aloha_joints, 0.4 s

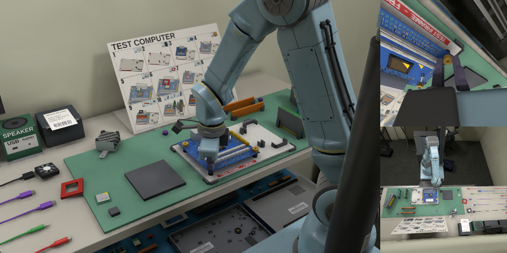R joints -33 16 -20 134 2 36 126, 391 90 54, 0 0 -100, -75 67 0, 16. Torso joints 464. Base. Camera -257 564 625, 73 -46 -50, -55 -84 -2
[-0.570, 0.287, -0.352, 2.339, 0.031, 0.627, 2.205, 0.22, 0.464, 0.000, 0.000, 0.000]

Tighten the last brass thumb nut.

[-0.492, 0.288, -0.263, 2.326, -0.017, 0.629, 1.900, 0.43, 0.464, 0.000, 0.000, 0.000]
